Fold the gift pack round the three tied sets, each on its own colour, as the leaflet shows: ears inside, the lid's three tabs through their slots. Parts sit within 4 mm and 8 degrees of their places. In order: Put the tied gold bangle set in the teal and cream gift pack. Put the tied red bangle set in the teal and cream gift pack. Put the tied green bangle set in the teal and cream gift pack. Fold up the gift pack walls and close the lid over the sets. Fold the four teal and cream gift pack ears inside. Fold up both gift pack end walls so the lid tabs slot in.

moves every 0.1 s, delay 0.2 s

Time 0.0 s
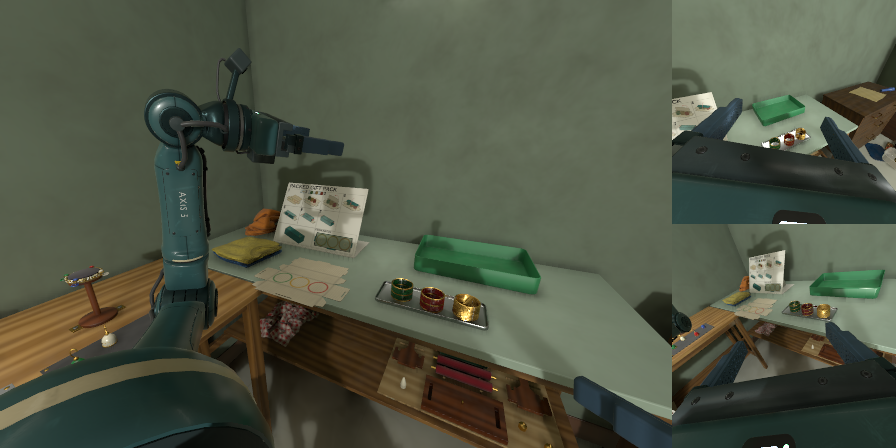C518 R567550293480524595598500520110e605594200 L496501366583513555552522417110e437567342 E548518

hold
R500498500 L500498500
R500494500e500494500 L500494500e500494500
R500488500e500487499 L500488500e501488500
R500482500e500482499 L500482500e501482500
R500477500e500478501 L500477500e498477500
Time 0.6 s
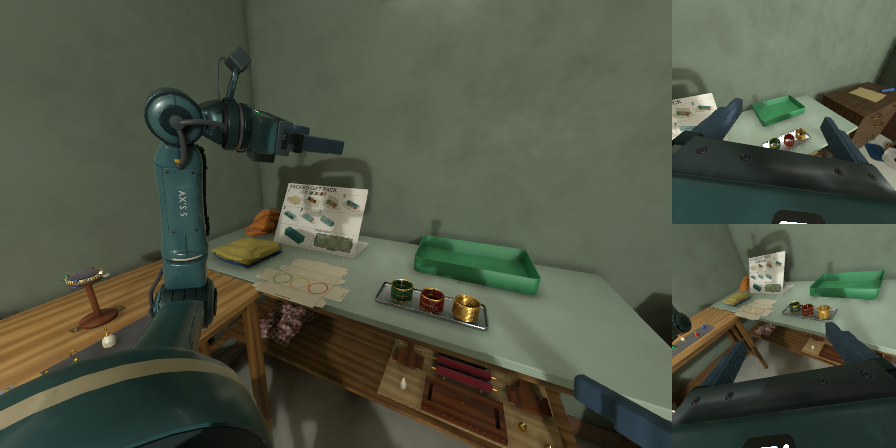C518 R567550293480524595598500520110e605595200 L496501366583513555552522417110e437568342 E548518

R500473500e501475504 L500473500e496472500
R500476500e501476502 L500475500e498475500
R500478500e501478501 L500478500e499477500
R500480500e500480500 L500480500e500481500
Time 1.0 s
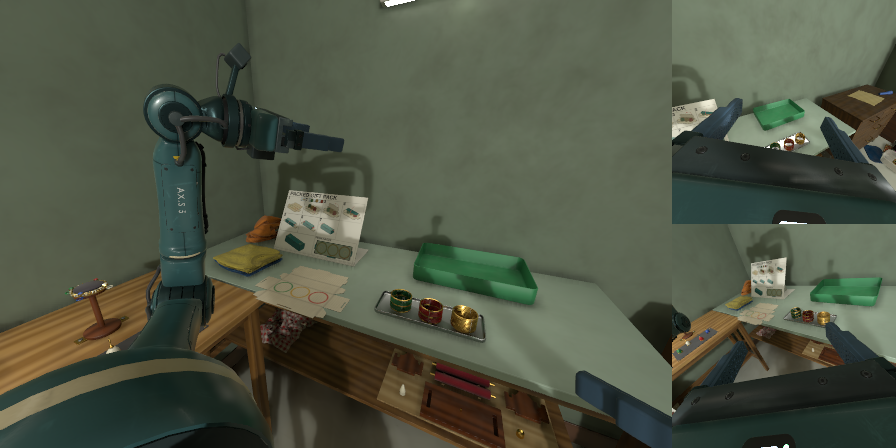C518 R567548293480524595598500520110e606593201 L496499366583513555552522417110e436565342 E548518

R500480500e500480500 L500480500e500480500
R500481500e500481499 L500481500e501482500
R500481500e500480500 L500481500e501481500
R500480500e500480500 L500480500e500480500
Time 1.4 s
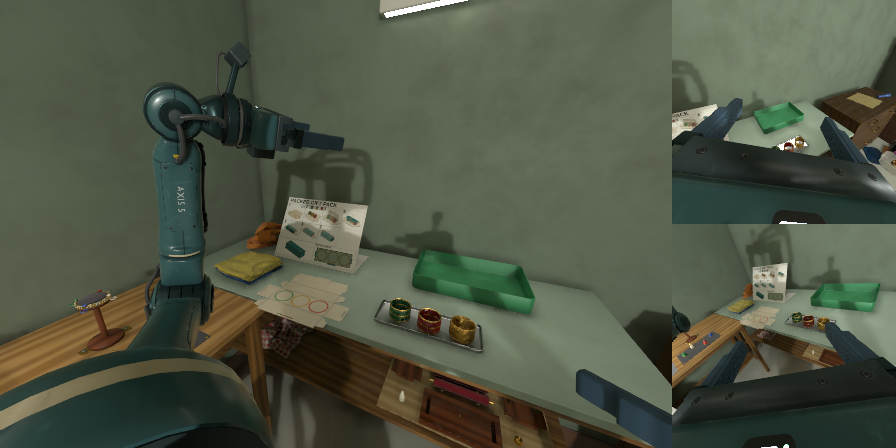C518 R567548293480524595598500520110e606593201 L496499366583513555552522417110e436565342 E548518

R500479500e500480500 L500479500e500479500
R500480500e499480499 L500480500e501480500
R500479500e500479499 L500479500e501480500
R500479500e500479500 L500479500e500479500
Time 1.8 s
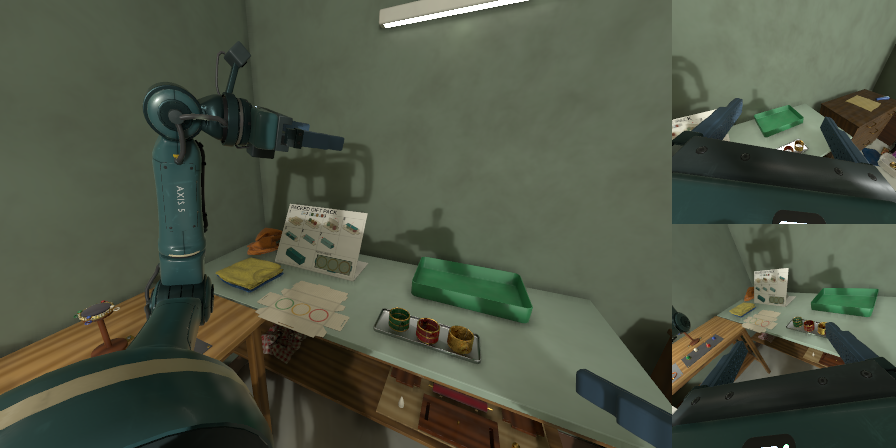C518 R567548293480524595598500520110e606594201 L496499366583513555552522417110e436566342 E548518

R500479500e500479500 L500479500e500479500
R500481500e499481499 L500481500e501481500
R500485500e498483496 L500485500e504486500
R500491500e498489496 L500491500e504492500
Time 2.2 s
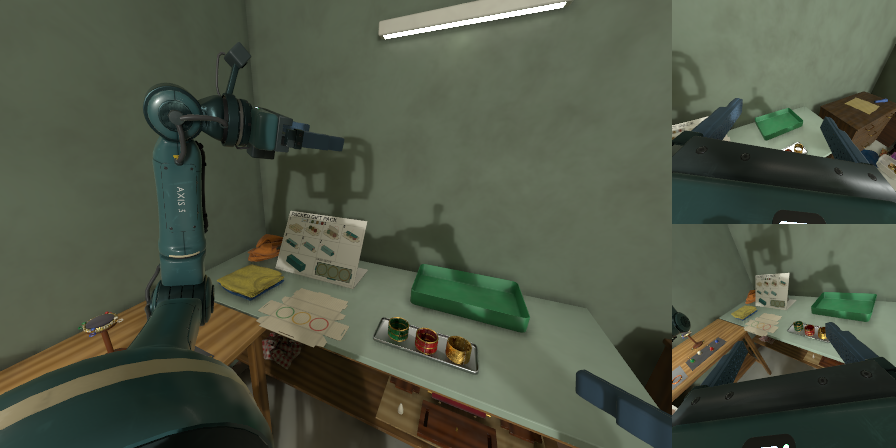C518 R567549293480524595598500520110e606593201 L496500366583513555552522417110e436566342 E548518

hold
hold
hold
hold
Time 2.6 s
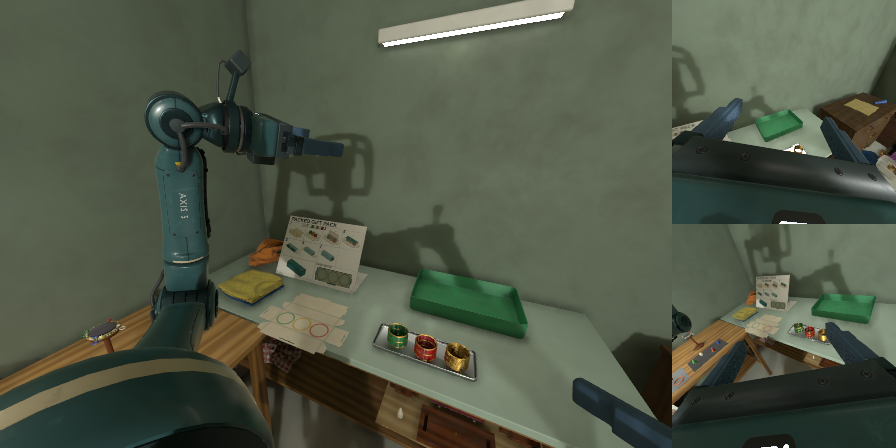C518 R567551293480525595598500520110e605595200 L496501366583513555552522417110e438568342 E548518

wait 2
B503503503
B508507509
B514511515
B519515519
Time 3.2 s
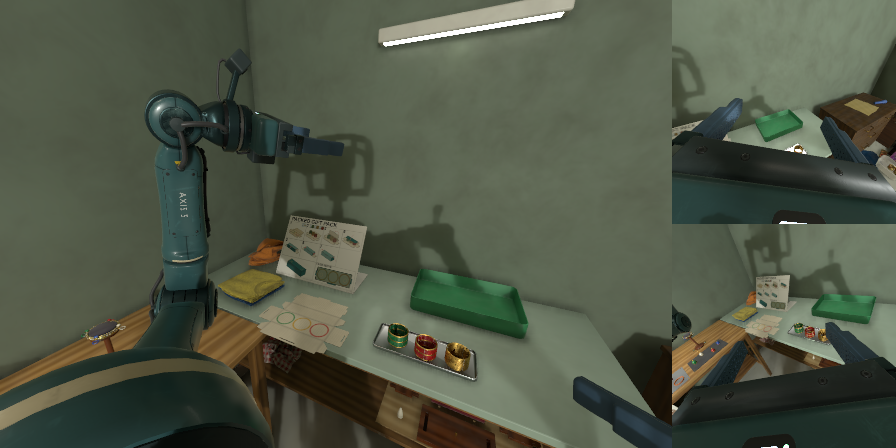C518 R567550293480524595598500520110e605594202 L496501366583513555552522417110e437568343 E548518

B523519524
B527523529
B531527533
B535530537
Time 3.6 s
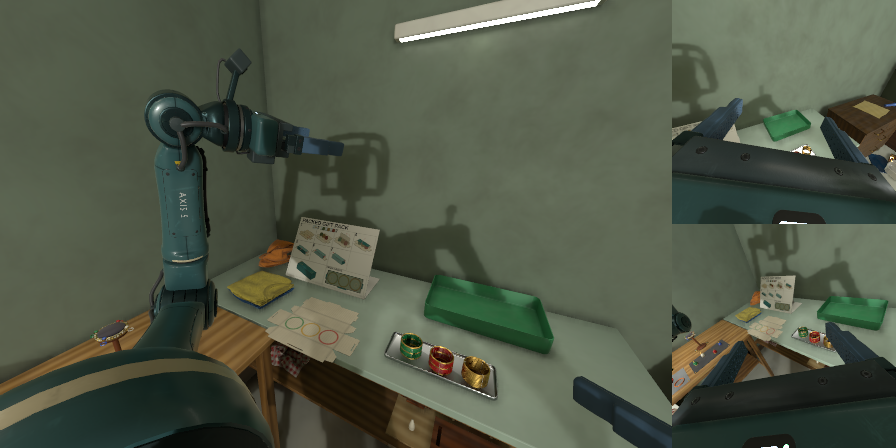C518 R567550293480524595598500520110e605594204 L496501366583513555552522417110e436568344 E548518

B538532540
B541535543
B543537545
B544539548
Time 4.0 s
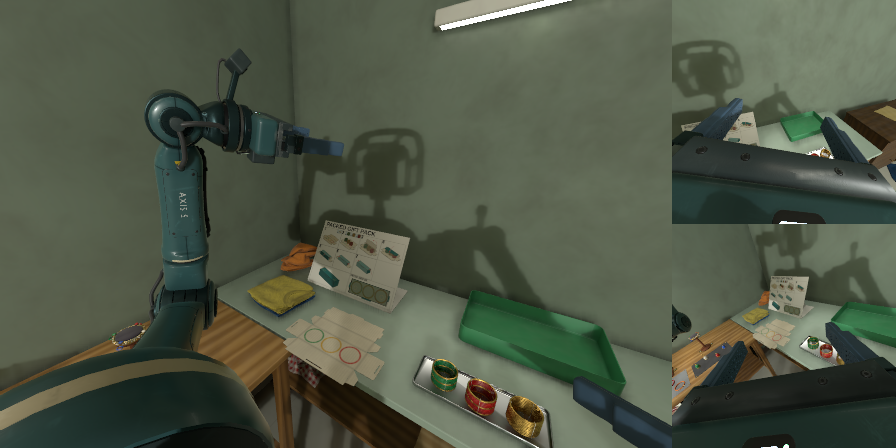C518 R567550293480524595598500520110e605594200 L496501366583513555552522417110e437568342 E548518

B545540549
B546540550
B546540549
B546540549
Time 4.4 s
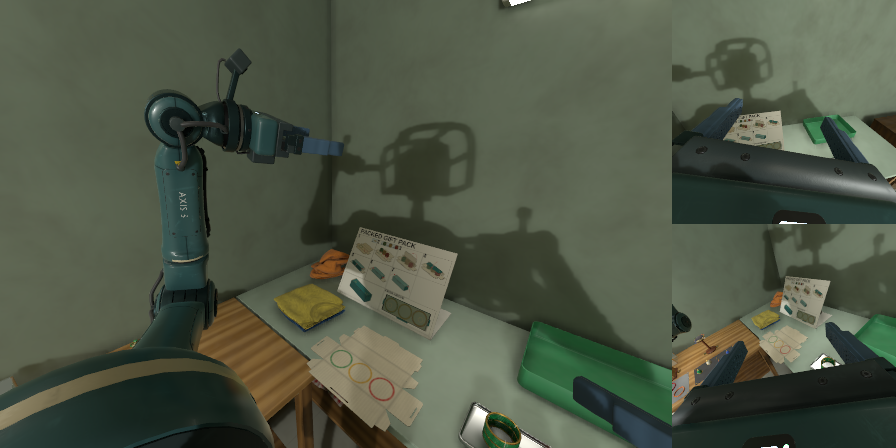C518 R567550293480524595598500520110e605594200 L496501366583513555552522417110e437568342 E548518

B545539548
B543538547
B541536544
B539533541
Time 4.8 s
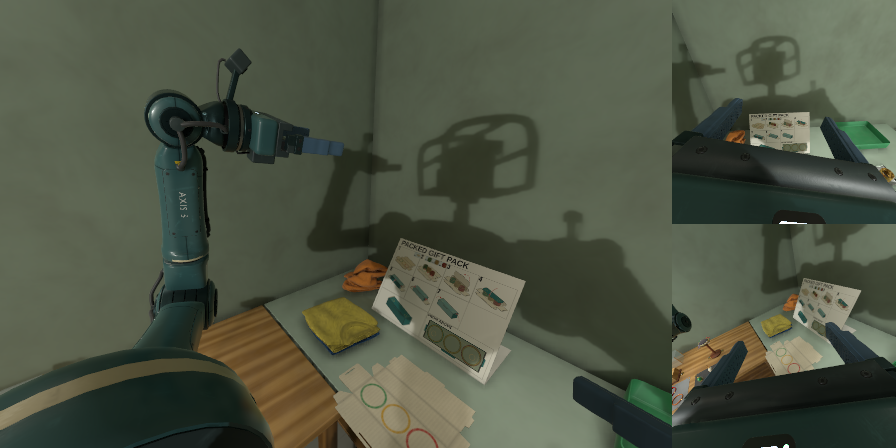C518 R567550293480525595598500520110e606594205 L496501366583513555552522417110e436568344 E548518

B536530538
B532527534
B528524530
B524520525
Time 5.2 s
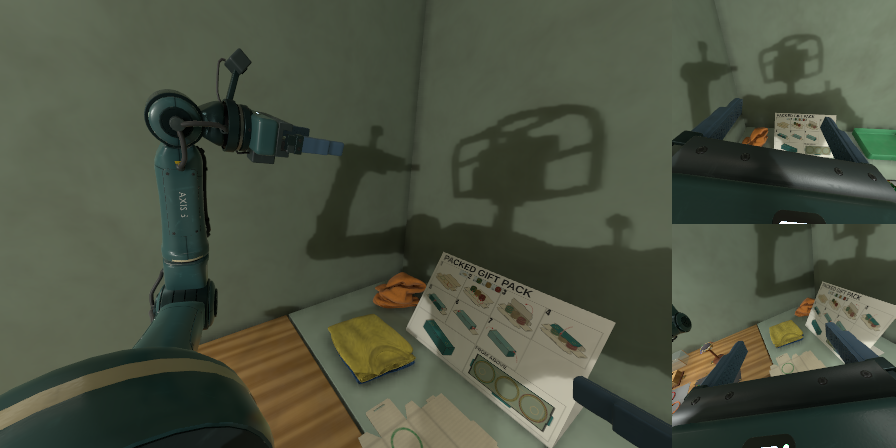C518 R567550293480525595598500520110e605594203 L496501366583513555552522417110e436568343 E548518

B520516521
B515512516
B510508510
B505504505
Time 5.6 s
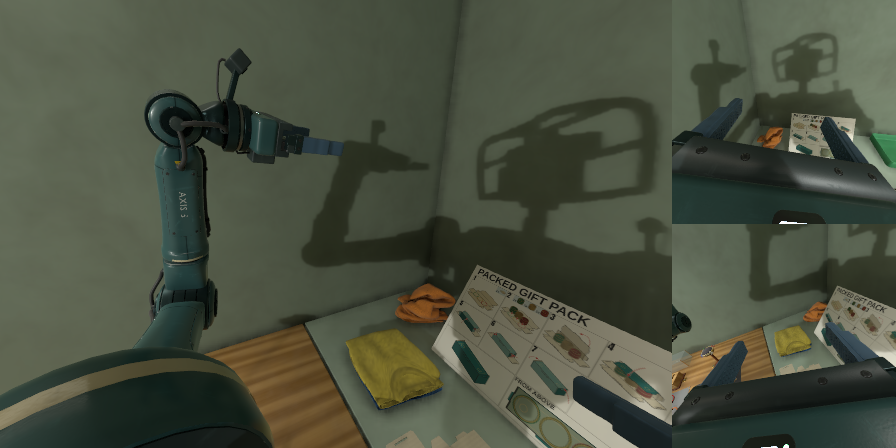C518 R567550293480525595598500520110e605594201 L496501366583513555551522417110e437568342 E548518

hold
hold
hold
hold
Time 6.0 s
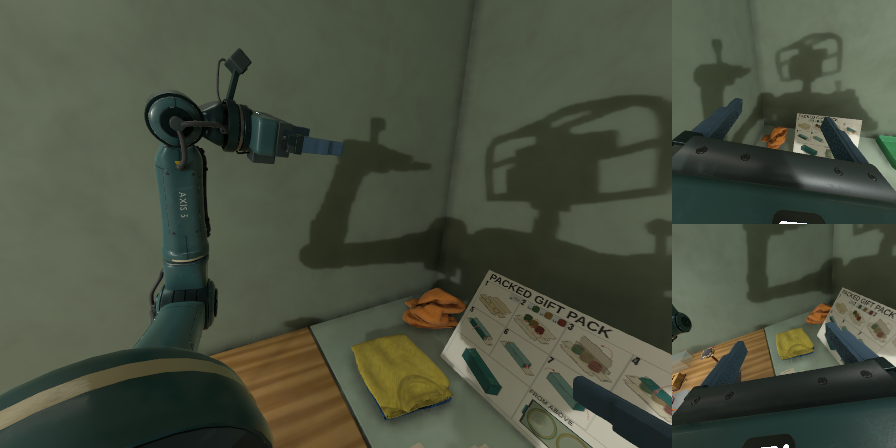C518 R567550293480524595598500520110e605594200 L496501366583513555552522417110e437568342 E548518

hold
E489506
E465520
E431539
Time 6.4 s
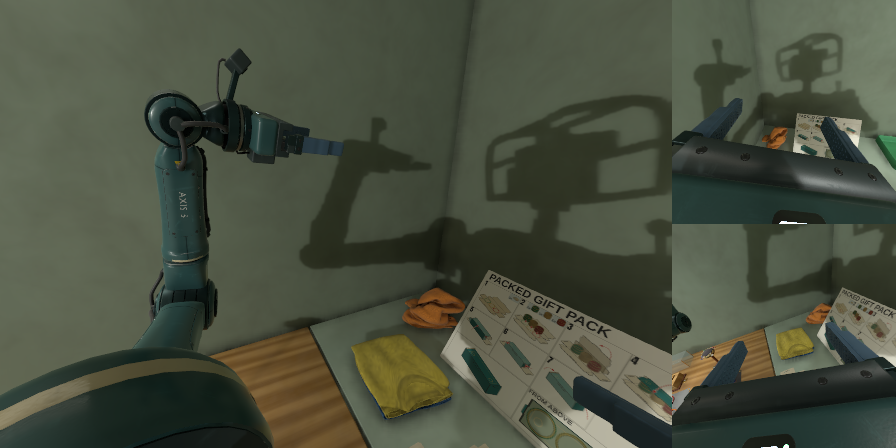C518 R566550294479524595598500521110e605594201 L495501366582513555552522418110e436567341 E548518

E399558
E374572
E363579
E365578
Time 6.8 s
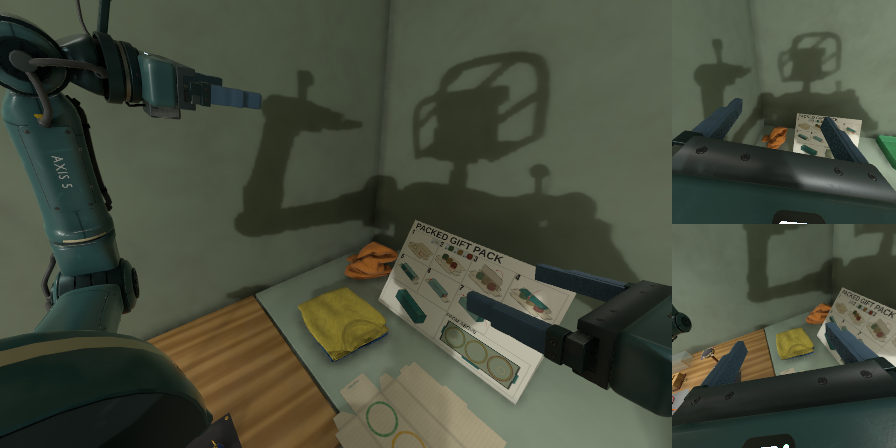C530 R537545313447524581584500555110e607589241 L445496355557513581578522442110e399562311 E526530

E382568
E411551
E448530
hold
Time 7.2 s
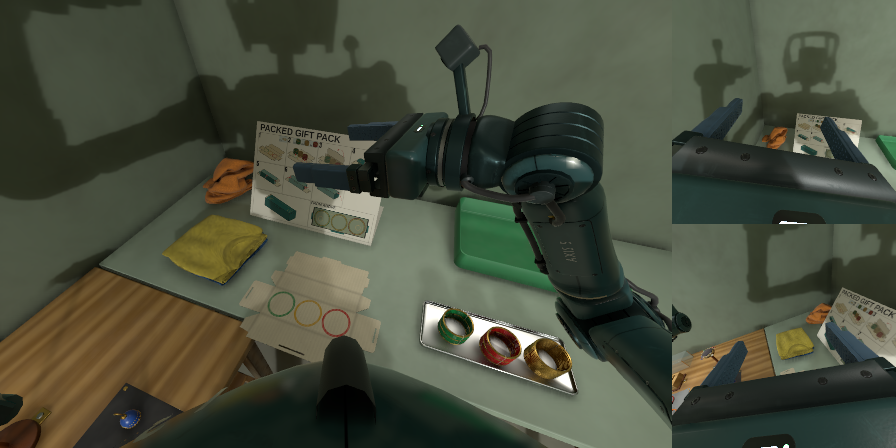C546 R492539323415524547548500588110e588583291 L391490317512513598596522485110e371556256 E498546

hold
hold
hold
hold
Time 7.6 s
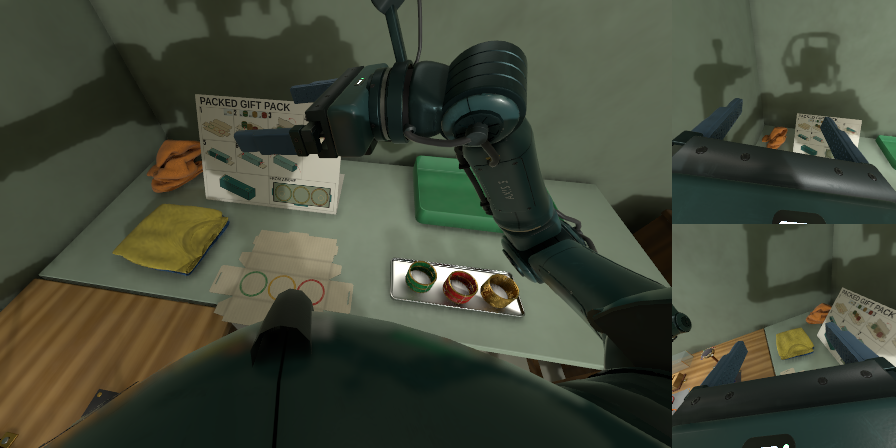C551 R480537322410524536537500593110e579581303 L381488303500513599598522498110e369554241 E491550

hold
E500497
E505480
E511457
E517439
E516440
hold
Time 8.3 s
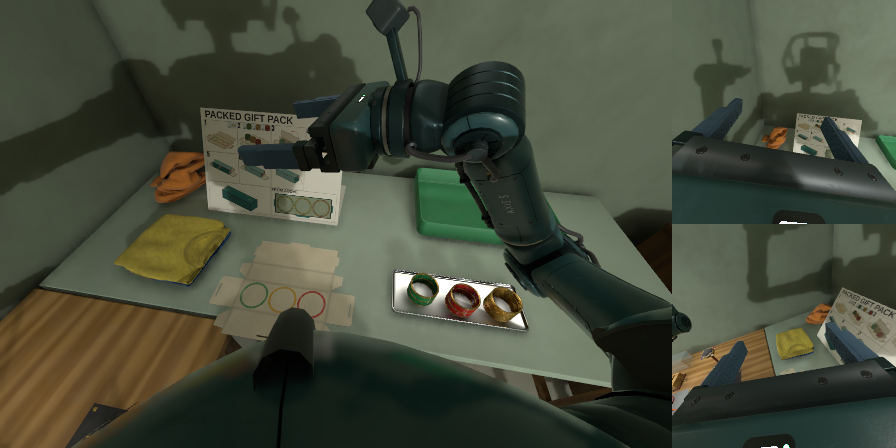C545 R483539321411524538539500592110e581583300 L383490305502513599598522495110e369557243 E493545

hold
hold
hold
hold
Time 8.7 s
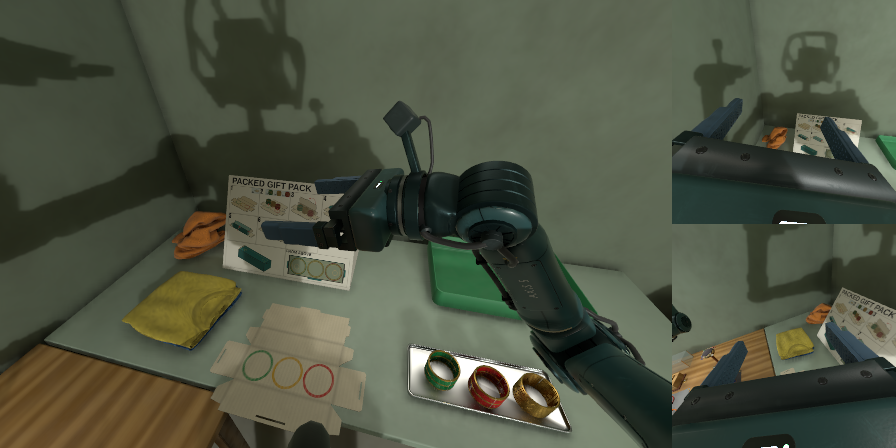C535 R487543320413524542543500590110e584587294 L386494308507513599597522491110e370561247 E495535

hold
hold
R518512508499502498470
R537525515497505496500
R546530517496506496500
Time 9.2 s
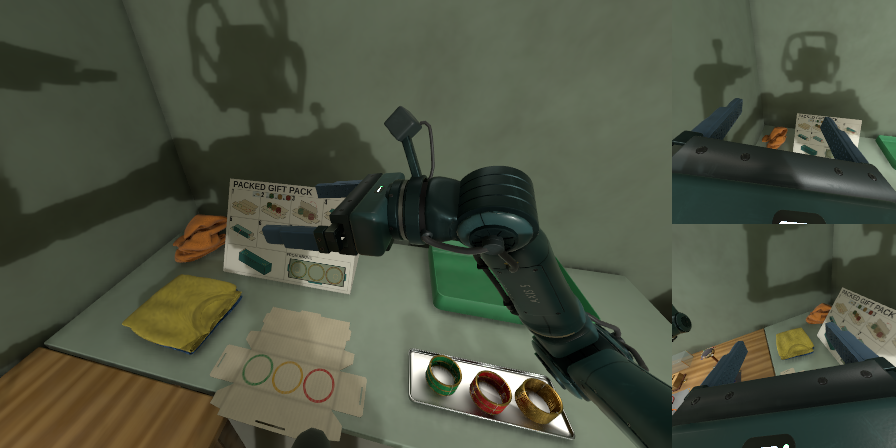C535 R490545322413526543544500590104e588588292 L387494308507513599597522491110e370561247 E495534

R545530516496506496500
R544531514496506496500
R544531511497506495500
R545531508497506495500
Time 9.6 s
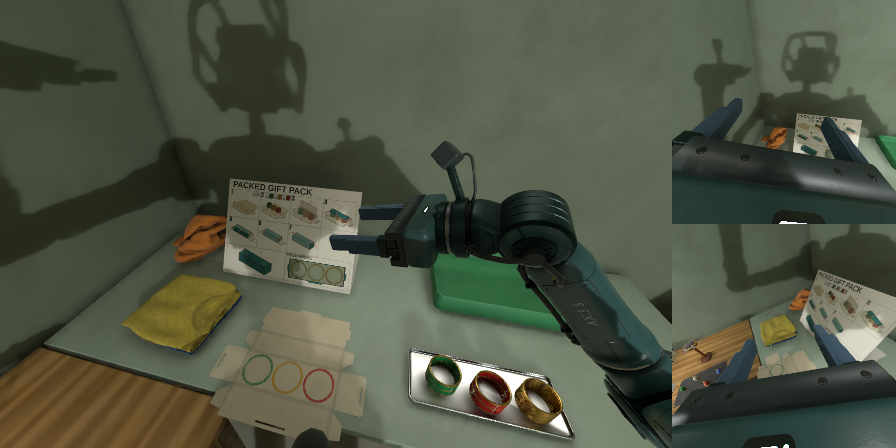C535 R507557328419532548552503586080e601590281 L387494308507513599597522490110e370561247 E495534

R545532506496506495500
R545532503496506495500
R545532500496506495500
R545533496496506496500e518488453
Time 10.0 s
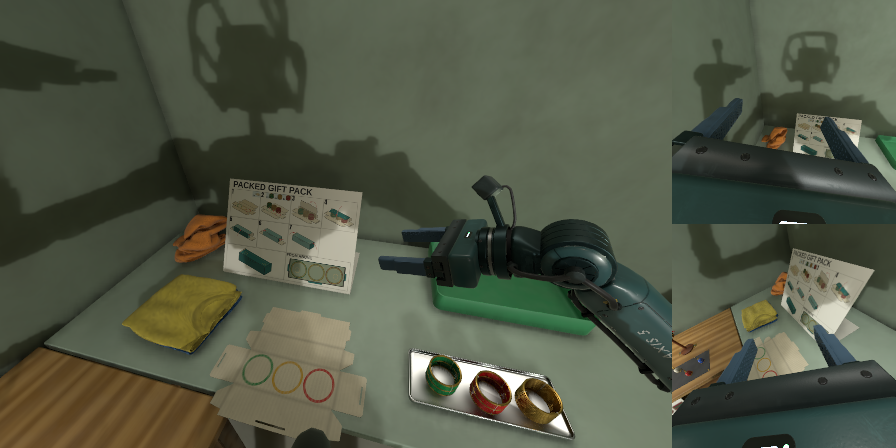C535 R530572331427541554560503580080e619585257 L387494308507513599597522490110e370561247 E495534

R544533494496506496500e511494454
R544533491496507495500e504499455
R544532488496507495500
R543533486496506495500
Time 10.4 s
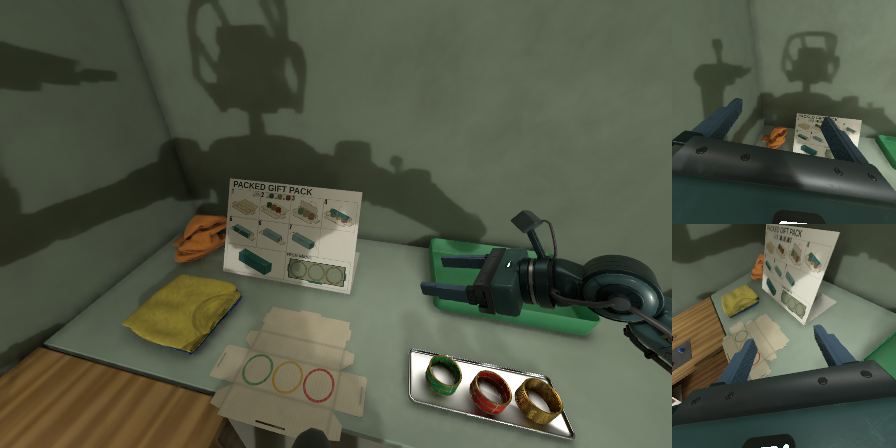C535 R549586329435549558568504573080e625582237 L387494308507513599597522490110e370560247 E495534

R543533484496506495500
R542532481496506496500
R541532478496506496500
R541532477496507496500
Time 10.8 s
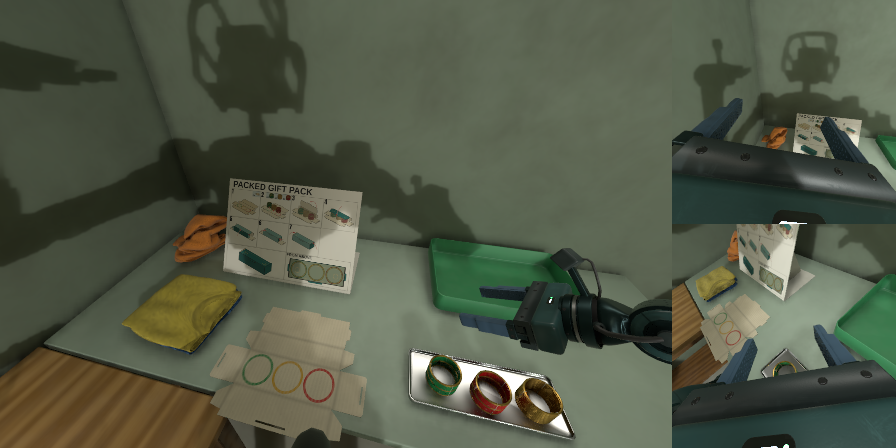C535 R568600321443556560574503567080e620585218 L387494308507513599597522490110e370560247 E495534

R541532477496507496500
R541532477496506496500
R540532476496506495500
R540532476496506495500
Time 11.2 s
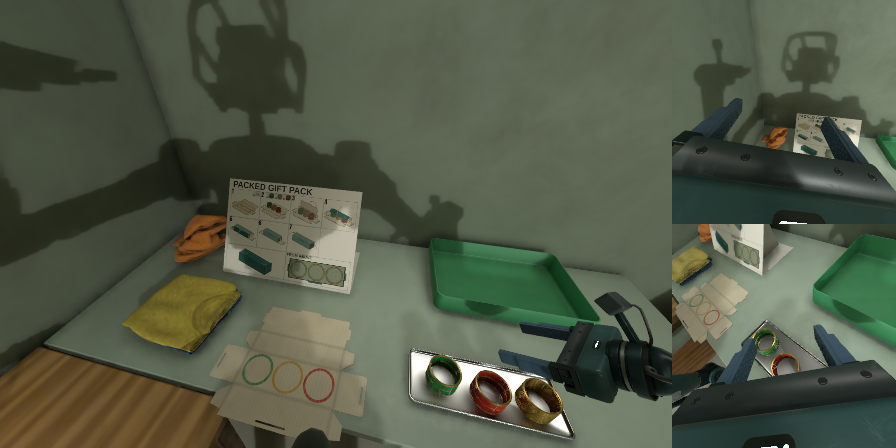C535 R584612312452562562580502560080e614586205 L387494308507513599597522491110e370560247 E495534

R538529478496505496500
R524518487497503498500
R508507495499502499500
hold
